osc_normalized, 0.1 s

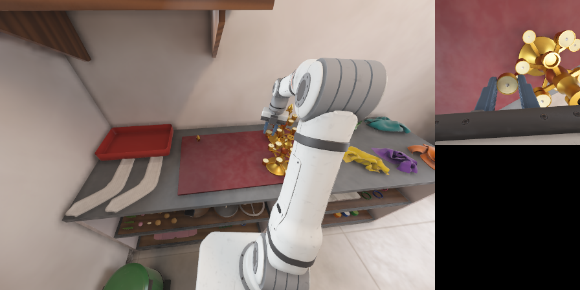R 584 -95 221, 0 0 -100, -37 -93 0, 30. Base. Camera 5 153 691, 71 2 -70, 3 -100 0

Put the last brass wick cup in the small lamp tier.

[-0.014, -0.123, 0.004, 0.006, 0.000, 0.023, 1.00, 0.000, 0.000, 0.000]
